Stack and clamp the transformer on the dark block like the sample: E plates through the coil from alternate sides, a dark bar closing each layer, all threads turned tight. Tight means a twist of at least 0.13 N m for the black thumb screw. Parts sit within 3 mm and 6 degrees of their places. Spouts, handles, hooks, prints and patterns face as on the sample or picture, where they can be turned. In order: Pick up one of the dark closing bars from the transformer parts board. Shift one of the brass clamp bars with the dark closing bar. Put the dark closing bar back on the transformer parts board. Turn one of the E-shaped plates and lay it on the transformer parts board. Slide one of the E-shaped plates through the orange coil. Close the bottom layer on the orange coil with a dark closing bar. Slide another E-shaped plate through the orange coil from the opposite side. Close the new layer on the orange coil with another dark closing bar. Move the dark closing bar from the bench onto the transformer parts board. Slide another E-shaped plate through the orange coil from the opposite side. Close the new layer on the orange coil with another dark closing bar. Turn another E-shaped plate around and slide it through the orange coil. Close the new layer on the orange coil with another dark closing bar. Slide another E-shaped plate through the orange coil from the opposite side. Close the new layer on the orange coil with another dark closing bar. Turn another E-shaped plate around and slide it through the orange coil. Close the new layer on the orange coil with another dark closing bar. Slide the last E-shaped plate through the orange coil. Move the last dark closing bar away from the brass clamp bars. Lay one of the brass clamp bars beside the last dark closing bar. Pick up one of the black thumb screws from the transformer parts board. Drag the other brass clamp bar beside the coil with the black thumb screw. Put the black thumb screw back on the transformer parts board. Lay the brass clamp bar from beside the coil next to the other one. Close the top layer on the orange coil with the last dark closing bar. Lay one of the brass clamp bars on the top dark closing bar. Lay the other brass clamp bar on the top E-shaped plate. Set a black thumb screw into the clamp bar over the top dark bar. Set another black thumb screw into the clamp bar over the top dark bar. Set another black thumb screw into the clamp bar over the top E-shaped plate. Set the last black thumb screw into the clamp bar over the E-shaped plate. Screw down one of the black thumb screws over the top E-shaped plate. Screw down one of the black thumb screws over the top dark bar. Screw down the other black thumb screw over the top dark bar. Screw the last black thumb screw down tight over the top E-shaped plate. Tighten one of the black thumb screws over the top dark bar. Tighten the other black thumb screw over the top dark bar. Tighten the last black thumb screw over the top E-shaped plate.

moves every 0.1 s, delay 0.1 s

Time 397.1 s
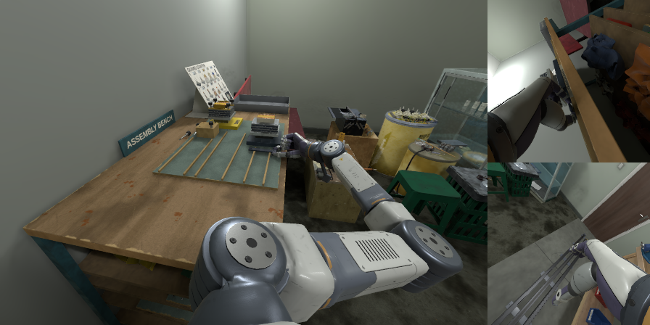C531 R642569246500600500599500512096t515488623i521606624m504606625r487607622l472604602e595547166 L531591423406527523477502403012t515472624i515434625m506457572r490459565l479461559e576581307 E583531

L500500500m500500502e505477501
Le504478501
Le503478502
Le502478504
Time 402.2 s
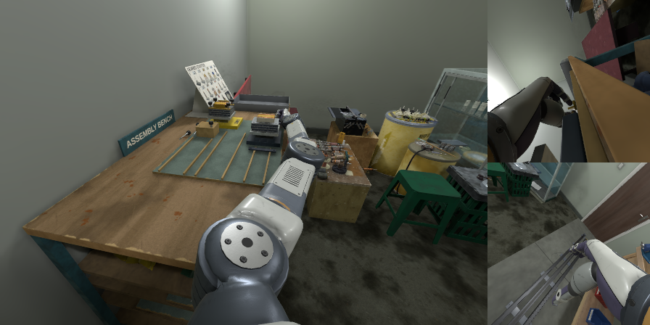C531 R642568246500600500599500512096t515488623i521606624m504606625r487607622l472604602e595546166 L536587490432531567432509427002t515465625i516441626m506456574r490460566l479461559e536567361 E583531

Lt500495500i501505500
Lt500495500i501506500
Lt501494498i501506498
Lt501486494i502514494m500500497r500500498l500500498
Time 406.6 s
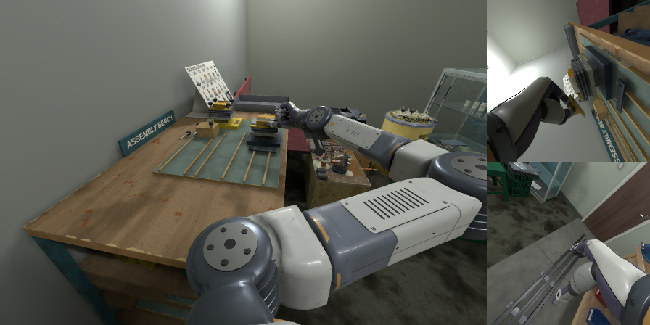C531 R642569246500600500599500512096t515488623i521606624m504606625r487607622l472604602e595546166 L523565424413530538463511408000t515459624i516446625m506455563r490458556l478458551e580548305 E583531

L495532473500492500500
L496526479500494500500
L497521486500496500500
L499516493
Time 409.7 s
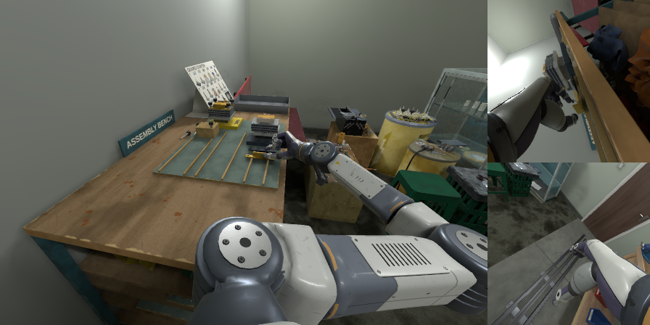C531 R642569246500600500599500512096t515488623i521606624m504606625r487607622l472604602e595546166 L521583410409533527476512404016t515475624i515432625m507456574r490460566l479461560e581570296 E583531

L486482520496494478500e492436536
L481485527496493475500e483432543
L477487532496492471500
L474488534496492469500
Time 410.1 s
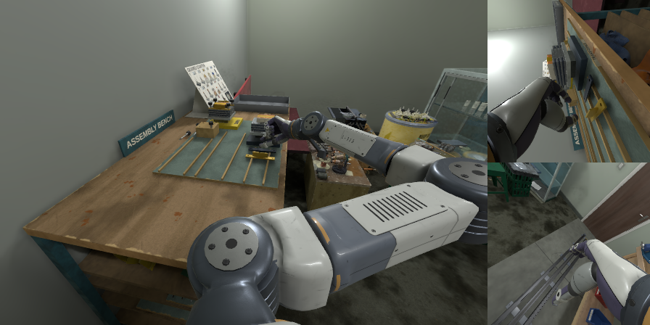C531 R642569246500600500599500512096t515488623i521606624m504606625r487607622l472604602e595546166 L516577418421559517488511401017t515476624i515432625m507456574r490460566l479461560e578545309 E583531

L473487535498492468500
L474487534499492469500
L474487533500492469500
L473486534502491468500e440466538
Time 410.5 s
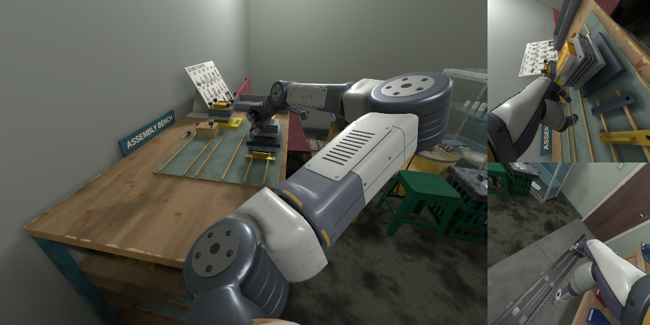C531 R642569246500600500599500512096t515488623i521606624m504606625r487607622l472604602e595547166 L507573432454589506505509400017t515476624i515432625m507456574r490460566l479461560e560521330 E583531

L474487533503491468500e438472533
L474487532504492469500
L474488531505492469500
L476492529505492472500
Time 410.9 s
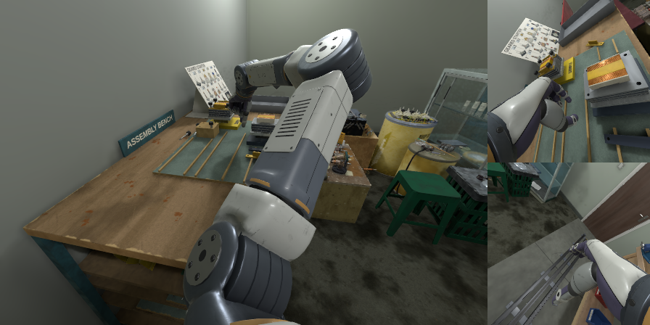C531 R642569246500600500599500512096t515488623i521606624m504606625r487607622l472604602e595546166 L498568446498600505521505402017t515476624i515432625m507456574r490460566l479461560e535510345 E583531

L480499524505494478500
L487502516504496486500
L495502507
L500500501501499499500
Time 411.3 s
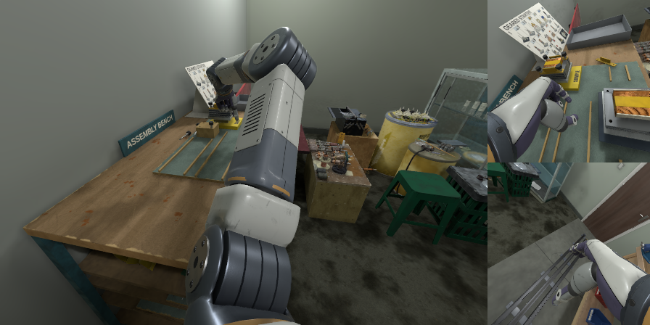C531 R642569246500600500599500512096t515488623i521606624m504606625r487607622l472604602e595547166 L491566456529595512531503405017t515476624i515432625m507456574r490460566l479461560e517510353 E583531

hold
hold
B496501500
B485505500
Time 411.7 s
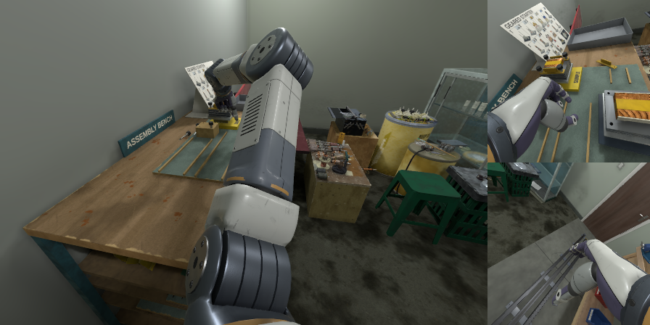C531 R642569246500600500599500512096t515488623i521606624m504606625r487607622l472604602e595546166 L490566456530594513531503405017t515476624i515432625m507456574r490460566l479461560e516510354 E583531

B470511500
B457515500
B452516500
B455515500
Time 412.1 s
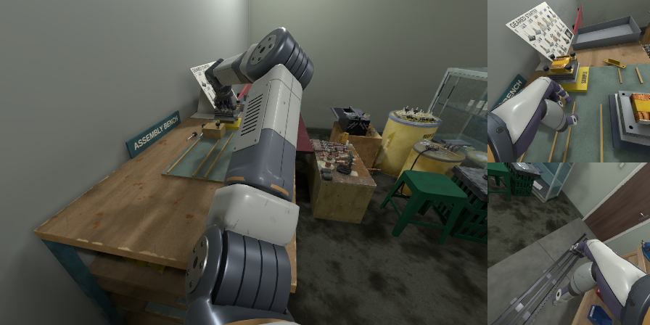C531 R642569246500600500599500512096t515488623i521606624m504606625r487607622l472604602e595546166 L490566456530595513531503405017t515476624i515432625m507456574r490460566l479461560e515510353 E583531

L501499500 B467512500
B482506500
hold
hold
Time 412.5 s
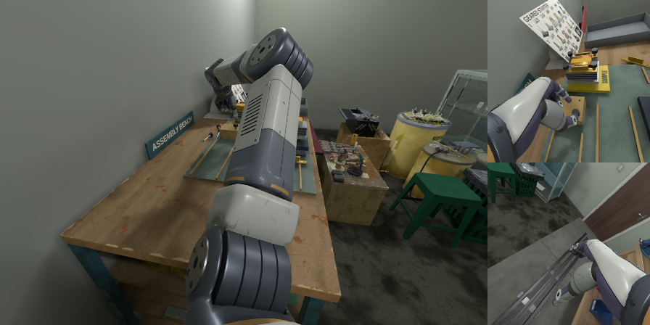C531 R642568246501600500599500512096t515488623i521606624m504606625r487607622l472604602e596546166 L491567456530594513531503405017t515476624i515432625m507456574r490460566l479461560e517510353 E583531

hold
hold
hold
hold
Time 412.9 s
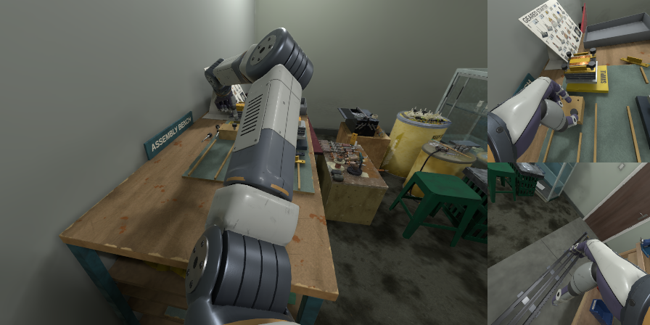C531 R642569246500600500599500512096t515488623i521606624m504606625r487607622l472604602e595546166 L490566457530595513531503405017t515476624i515432625m507456574r490460566l479461560e516510353 E583531

hold
hold
hold
hold
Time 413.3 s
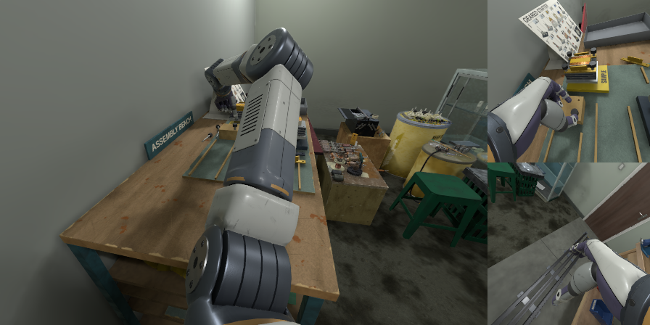C531 R642569246500600500599500512096t515488623i521606624m504606625r487607622l472604602e595546166 L490566457530595513531503405017t515476624i515432625m507456574r490460566l479461560e516510354 E583531

hold
hold
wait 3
Le504504502
Le512512504
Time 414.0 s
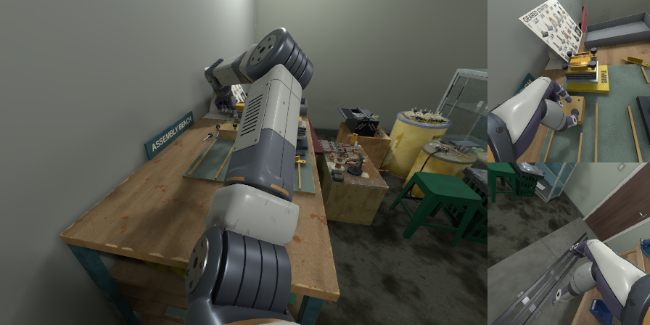C531 R642569246500600500599500512096t515488623i521606624m504606625r487607622l472604602e595546166 L490566457530594513531503405017t515476624i515432625m507456574r490460566l479461560e516510354 E583531

Le516518507
Le517522508
Le516523508
Le513524508
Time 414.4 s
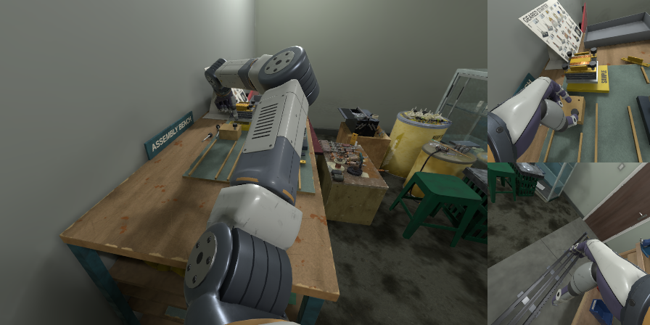C531 R642569246500600500599500512096t515488623i521606624m504606625r487607622l472604602e595546166 L490566457530595513531503405017t515476624i515432625m507456574r490460566l479461560e522517356 E583531

Le511526508
Le510527508
Le508528508
Le505528508
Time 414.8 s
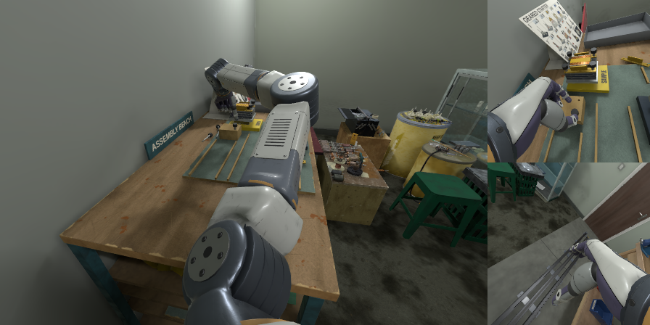C531 R642569246500600500599500512096t515488623i521606624m504606625r487607622l472604602e595547166 L490566456530595513531503405017t515476624i515432625m507456574r490460566l479461560e527527359 E583531

Le502529508
Le500526507
hold
Le499509503
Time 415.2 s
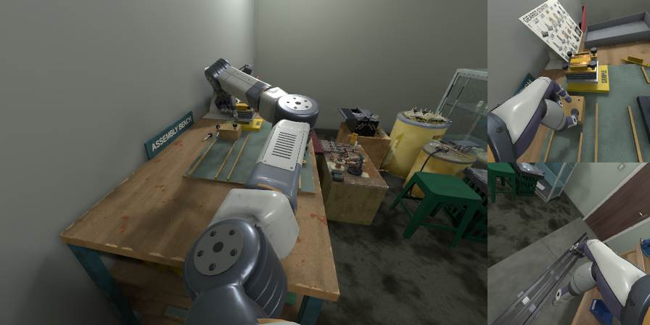C531 R642569246500600500599500512096t515488623i521606624m504606625r487607622l472604602e595546166 L490566456530595513531503405017t515476624i515432625m507456574r490460566l479461560e528539362 E583531

hold
hold
hold
L498496499
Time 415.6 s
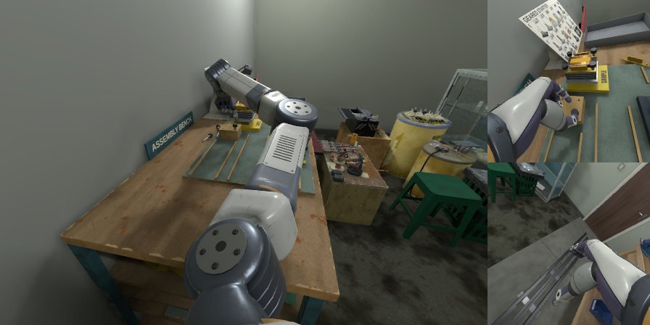C531 R642569246500600500599500512096t515488623i521606624m504606625r487607622l472604602e595547166 L490566457530595513531503405017t515476624i515432625m507456574r490460566l479461560e528542363 E583531

L495494497
L492500495
L490509494
L493512496
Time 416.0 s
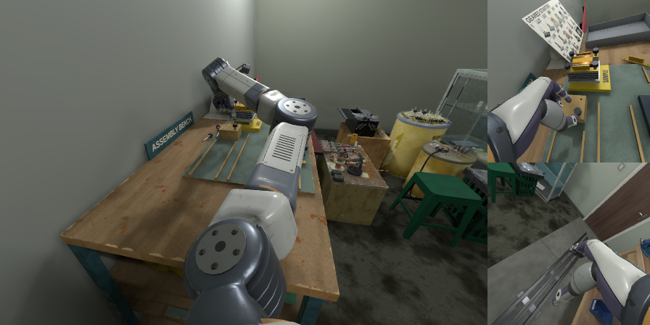C531 R642569246500600500599500512096t515488623i521606624m504606625r487607622l472604602e595547166 L488566455530594513531503405017t515476624i515432625m507456574r490460566l479461560e528541363 E583531

L497510499
L499506500
L500503500
hold
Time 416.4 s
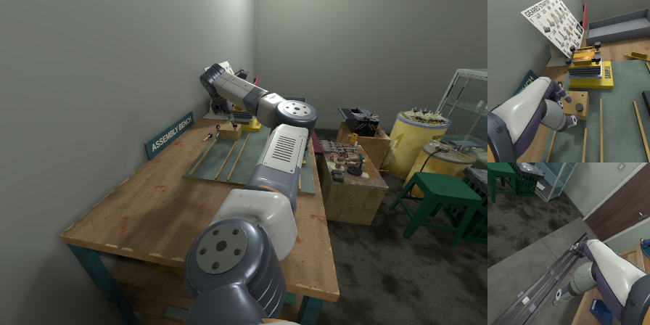C531 R642569246500600500599500512096t515488623i521606624m504606625r487607622l472604602e595547166 L486570454530594513531503405017t515476624i515432625m507456574r490460566l479461560e528542363 E583531

hold
L506502503502500500500
L511505506503500499500
L510507506
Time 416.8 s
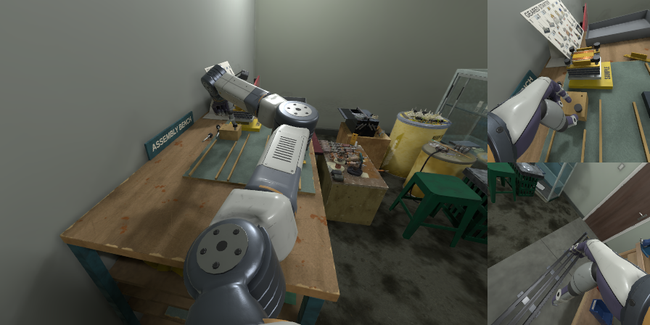C531 R642569246500600500599500512096t515488623i521606624m504606625r487607622l472604602e595547166 L488570455530594515531505405017t515476624i515432625m507456574r490460566l479461560e529542363 E583531

L505507504
L501507501
L500507500
L500507500
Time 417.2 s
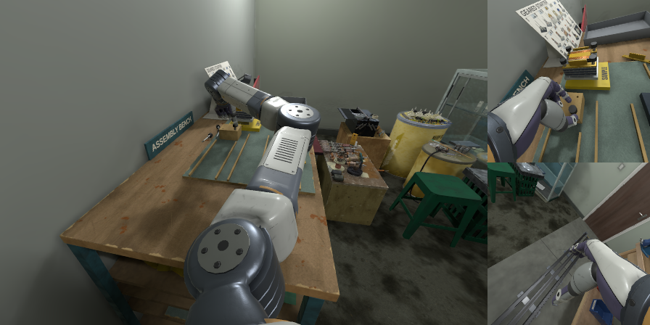C531 R642569246500600500599500512096t515488623i521606624m504606625r487607622l472604602e595547166 L490573457531594515531505405017t515476624i515432625m507456574r490460566l479461560e530544362 E583531

L500507500
L500505500
L500503500
hold
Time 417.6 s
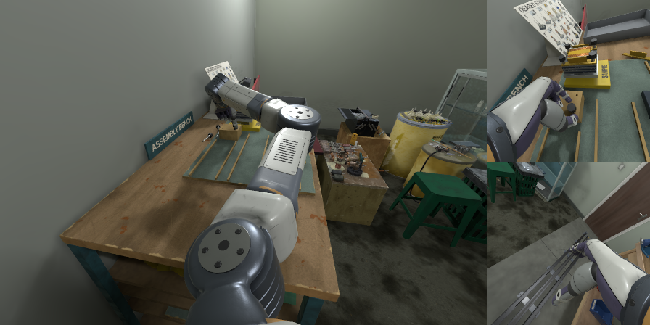C531 R642569246500600500599500512096t515488623i521606624m504606625r487607622l472604602e595547166 L490576457531594516531505405017t515476624i515432625m507456574r490460566l479461560e531544362 E583531

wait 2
Lt500495500i499504500
hold
L501500500t500495500i500505500
Lt500496500i501505500
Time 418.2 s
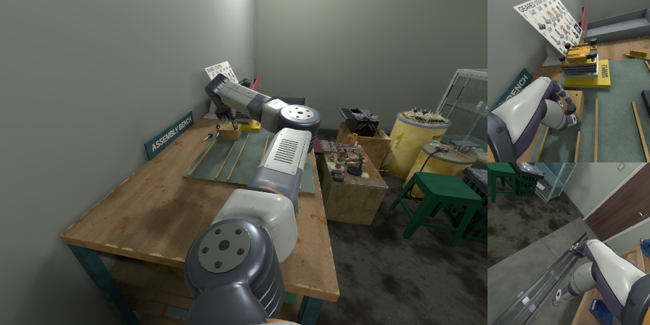C531 R642569246500600500599500512096t515488623i521606624m504606625r487607622l472604602e595547166 L490576457531594516531505405012t515472624i515434625m507457574r490460566l479461560e531545362 E583531

Lt500497500i501505500
Lt500497500i500503500
Lt501496499i501506498r500500499l500500499
Lt501489497i502512496m500500497r500500497l500500498
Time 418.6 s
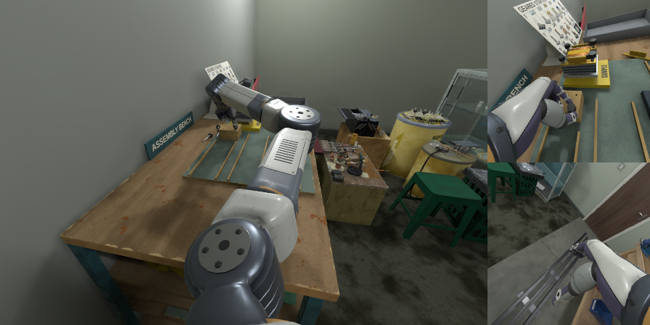C531 R642569246500600500599500512096t515488623i521606624m504606625r487607622l472604602e595547166 L490576457531594516531505405008t515470624i516437626m507457574r490460566l479461560e531545362 E583531

Lt502484495i503516494l501500497
Lm500500497r500500497
Lt502483494i502516494m500500497r500500497l501499497
Lm500500497
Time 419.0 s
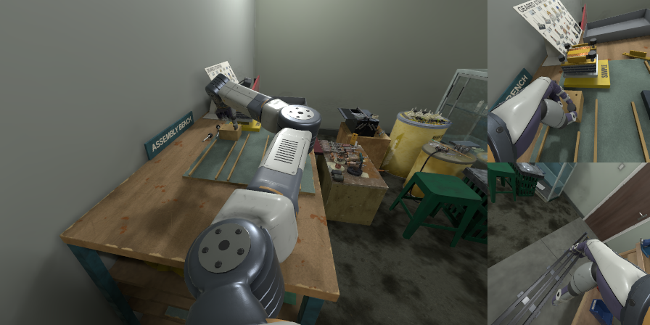C531 R642569246500600500599500512096t515488623i521606624m504606625r487607622l472604602e595547166 L490576457531594516531505405006t515469624i516439625m507456571r490460563l479461557e531545362 E583531

Lm500500497r500500497l500500498
Lm500500497r500500497l500500498
hold
L500498500t503475491i505524490m500500497r500499498l500499498
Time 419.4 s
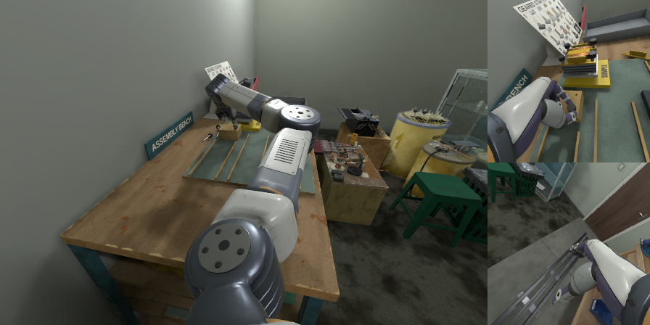C531 R642569246500600500599500512096t515488623i521606624m504606625r487607622l472604602e595547166 L490576457531594516531505405006t515468624i516439625m507456568r490460560l479461554e531545362 E583531

L500495500t504468486i506531485m500500497r499499498
L500490500t504467485i506531484
L500485500i506531484m500499498r499499498l500499499
L500482500t504467485
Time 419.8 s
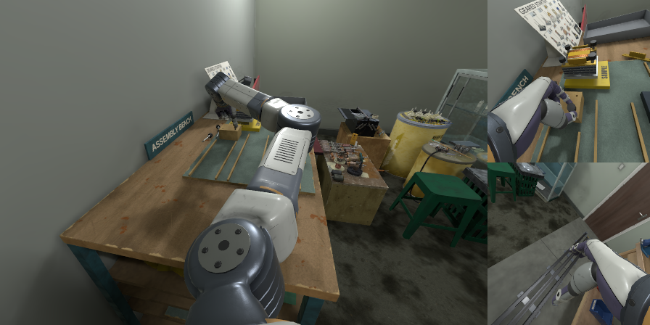C531 R642569246500600500599500512096t515488623i521606624m504606625r487607622l472604602e595547166 L490574457531594516531505405005t515468624i516440625m507456564r490459557l479460552e531544362 E583531

L500481500e497491499
L500482500
L500484500
L499489500
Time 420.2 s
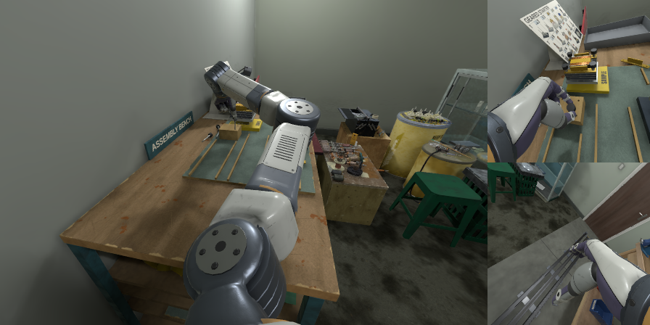C531 R642569246500600500599500512096t515488623i521606624m504606625r487607622l472604602e595546166 L490566457531594515531505405005t513467623i517440625m507455563r490458556l478459551e529541362 E583531

L500495500t508468485i505532484r500499499l500499499
hold
hold
hold
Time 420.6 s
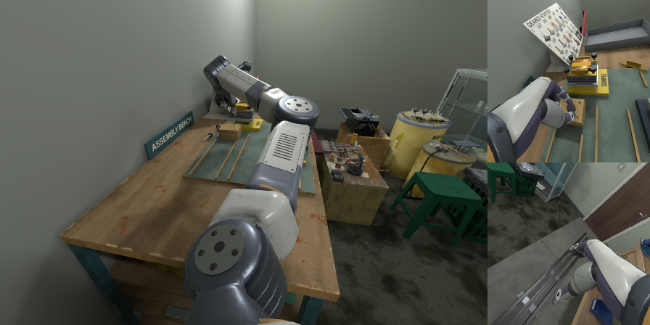C531 R642569246500600500599500512096t515488623i521606624m504606625r487607622l472604602e595546166 L490563457531594515531505405005t512467623i517440625m507455563r490458556l478458551e528540362 E583531

L505496503501500498500t510468486
L512492508503499496500
L523496515505499491500
L534502521507499487500
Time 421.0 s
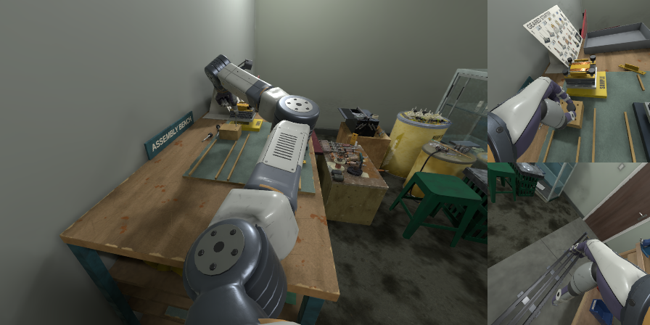C531 R642569246500600500599500512096t515488623i521606624m504606625r487607622l472604602e595546166 L493561458533593517532506406005t514467624i517440625m507455563r490457556l478458550e529539362 E583531

L541505525508499485500
L545505527509498484500
L544504528509498484500
L545503528509498483500e502501499
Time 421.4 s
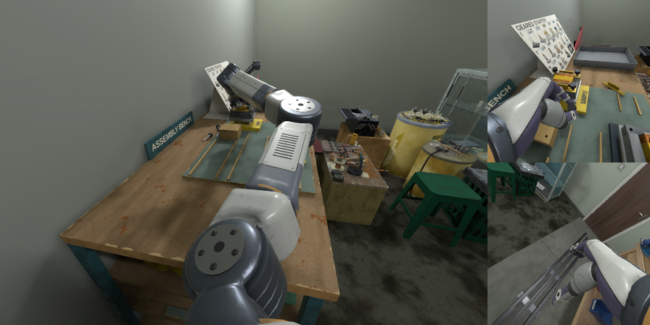C531 R642569246500600500599500512096t515488623i521606624m504606625r487607622l472604602e595546166 L509562468551581528535509407005t517467624i516440625m507455563r490457556l478458550e531540361 E583531

L544502528509498483500
L546502528510498483500
L544506527510498484500
L542512526510498485500
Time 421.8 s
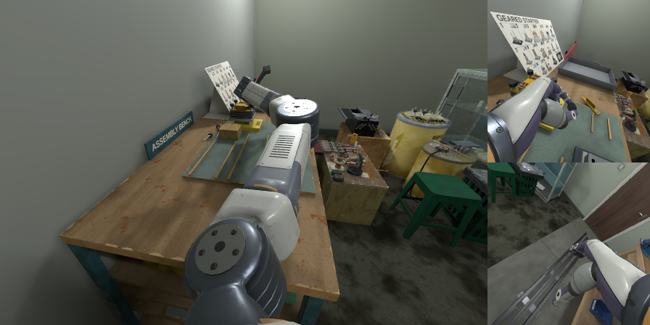C531 R642569246500600500599500512096t515488623i521606624m504606625r487607622l472604602e595546166 L529563481568563538540512409005t517467624i516440625m507455563r490457556l478458550e531542362 E583531

L533521521509498486500
L525528516508498488500
L516529510506498490500t503468485i506532484
L510525507504499493500
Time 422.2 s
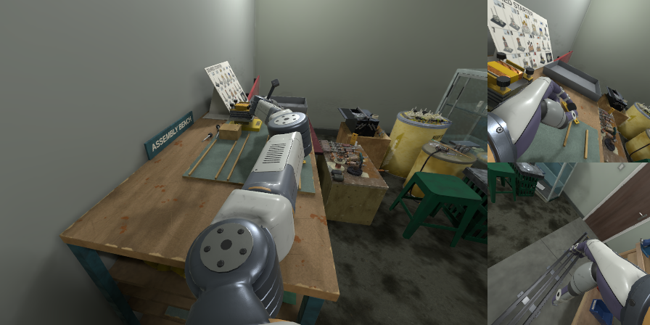C531 R642569246500600500599500512096t515488623i521606624m504606625r487607622l472604602e595546166 L544570490578542547545515412005t517467624i516440625m507455563r490457556l478458550e527551365 E583531

L507519504502500496500
L504513502501500498500
L502506501
hold
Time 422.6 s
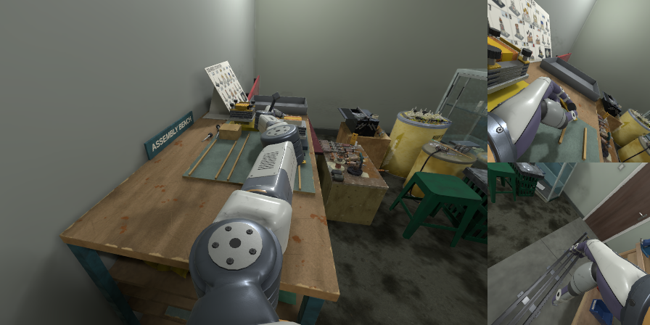C531 R642569246500600500599500512096t515488623i521606624m504606625r487607622l472604602e595546166 L548578492580534549547515413005t517467624i516440625m507455563r490457556l478458550e524558366 E583531

hold
hold
L501501500504501507500t503471487i506529486
L503501500509503513500t503473489i505527488
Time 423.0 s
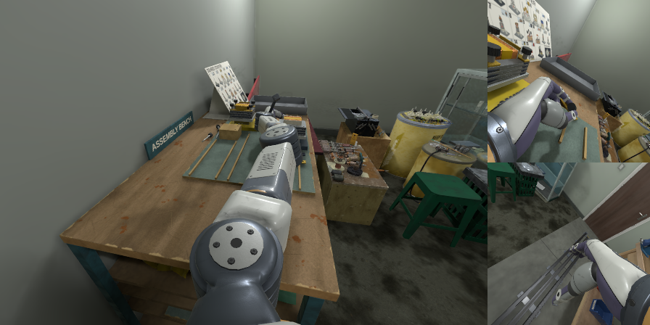C531 R642569246500600500599500512096t515488623i521606624m504606625r487607622l472604602e595546166 L548578492580534549547515413005t517467624i516440625m507455563r490457556l478458550e524558366 E583531

L504501501510504513500t503475490i505525489
L503501501508503510500t502476491
L501501501505502507500t502477491i504524490
L501500500503501504500i504523490
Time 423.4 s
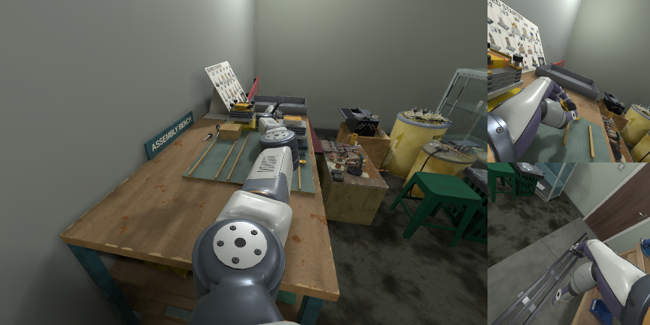C531 R642569246500600500599500512096t515488623i521606624m504606625r487607622l472604602e595546166 L549579492576541550540532414005t517468624i515439625m507455563r490457556l478458550e523561366 E583531

L500500500t502478492i503523491
hold
L500500500500500500500t511481493i491521490
Lt514482493i492522489
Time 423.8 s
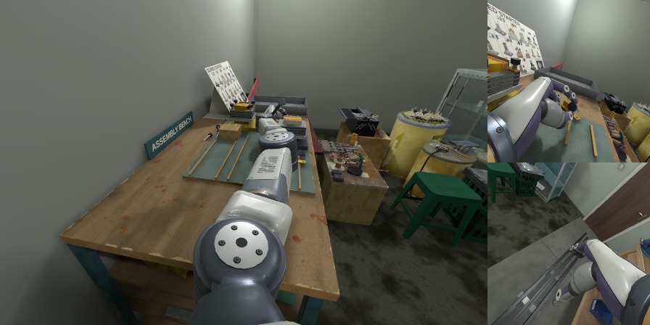C531 R642569246500600500599500512096t515488623i521606624m504606625r487607622l472604602e595546166 L549579493575543551537536415000t509463622i529443625m507455563r490457556l478458550e522562366 E583531

Lt516483494i495521490
Lt512481494i502515494
Lt503482494i502513495
Lt497484495i502511496
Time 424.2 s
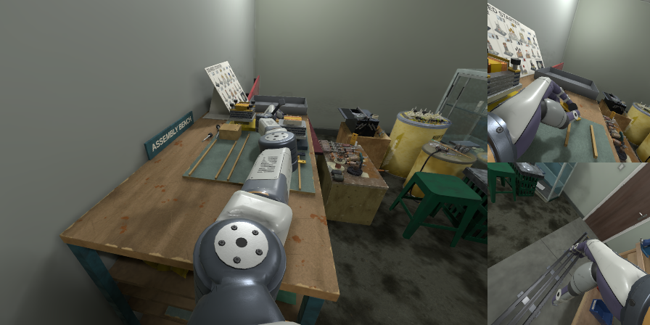C531 R642569246500600500599500512096t515488623i521606624m504606625r487607622l472604602e595546166 L549579493575543551537536415006t523469624i516441625m507455563r490457556l478458550e522562366 E583531

Lt493491497i501508497
Lt492496499i501506498
Lr500500501l501501501
Lm499500501r500500502l501501502
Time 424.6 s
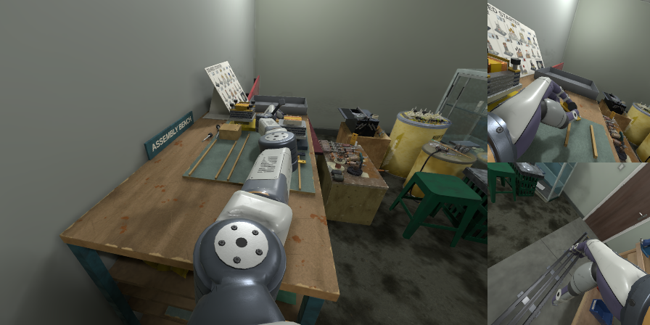C531 R642569246500600500599500512096t515488623i521606624m504606625r487607622l472604602e595546166 L549579493575543551537536415006t519468624i515438625m507455563r490457556l478458550e522562366 E583531

Li501506499m499500502
hold
hold
hold
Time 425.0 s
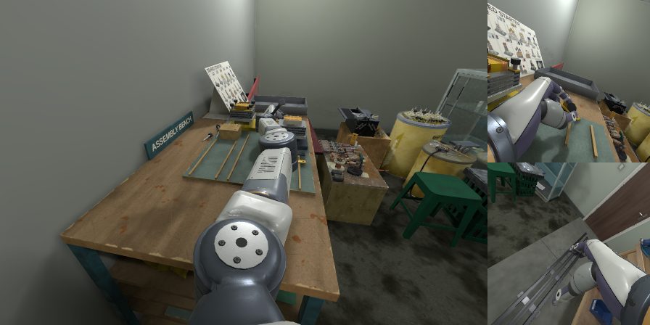C531 R642569246500600500599500512096t515488623i521606624m504606625r487607622l472604602e595546166 L549579493575543551537536415007t516469624i516438626m506455565r490458558l478459552e522562366 E583531

Lt501493499i501507498
Lt501492498i501508497
Li501509497m500500499
L501502500r500500499l500500499
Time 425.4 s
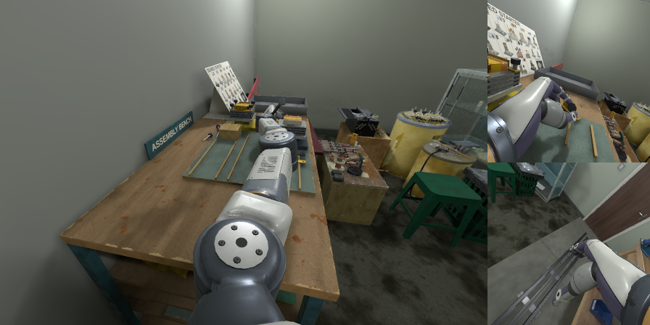C531 R642569246500600500599500512096t515488623i521606624m504606625r487607622l472604602e595546166 L549579493575543551537536415007t516469624i516439626m506455565r490457558l478459552e522562366 E583531

L501503501
L501504501t501491498
L500504501m500500499r500499499
L500503500i501509498
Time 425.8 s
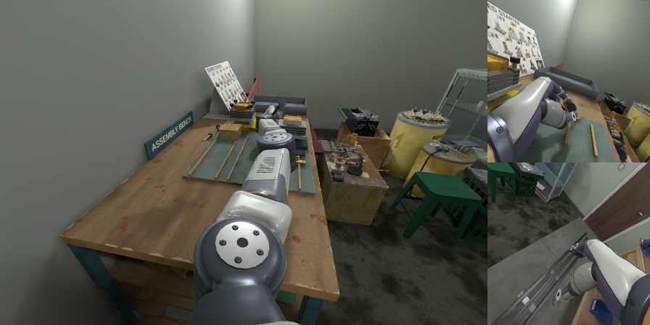C531 R642569246500600500599500512096t515488623i521606624m504606625r487607622l472604602e595546166 L549580493575543551537536415007t516469624i515439625m506455564r490458557l478459551e521563367 E583531

L500502500t501490497
Li502510497
L500501500l500499499
Li502511496
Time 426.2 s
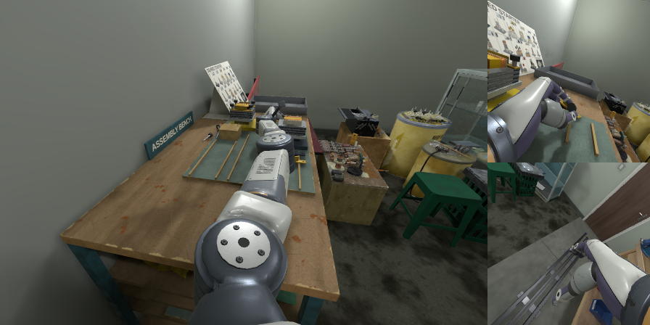C531 R642569246500600500599500512096t515488623i521606624m504606625r487607622l472604602e595546166 L549581493575543551537536415006t516468624i515439626m506455563r490457556l478459551e521563367 E583531

hold
Lt501489497
Li501510497
Lt501488497
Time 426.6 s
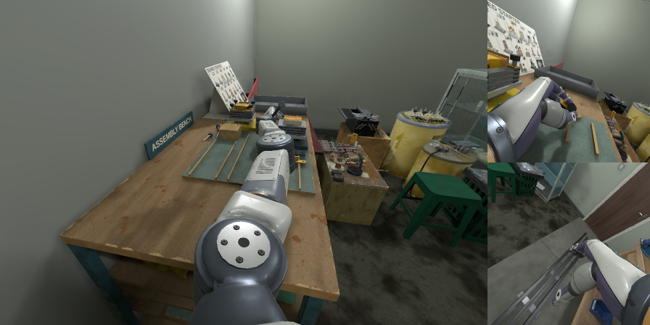C531 R642569246500600500599500512096t515488623i521606624m504606625r487607622l472604602e595546166 L549581493575543551537536415007t516469624i516440625m506455563r490457556l478458550e521563367 E583531

L500500499498500501500i501511497
L500499499497501501500
L501499498497501501500i502512496
L501499498497501501500t501488496
